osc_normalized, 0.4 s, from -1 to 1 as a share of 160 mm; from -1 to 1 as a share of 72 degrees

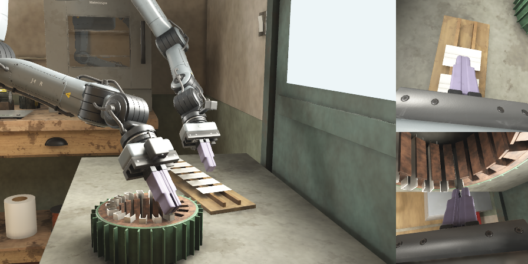R 510 -386 97, 61 -37 -70, 51 86 0, 3. L 469 -26 76, 49 -51 -71, -73 -69 0, 0. Base. Camera 785 -1033 353, -32 93 -18, 94 33 1

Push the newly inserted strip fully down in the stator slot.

[-0.039, 0.125, 0.260, -0.074, 0.067, 0.155, 0.02, 0.000, 0.000, 0.000, 0.000, 0.000, 0.000, 1.00, 0.000, 0.000, 0.000]
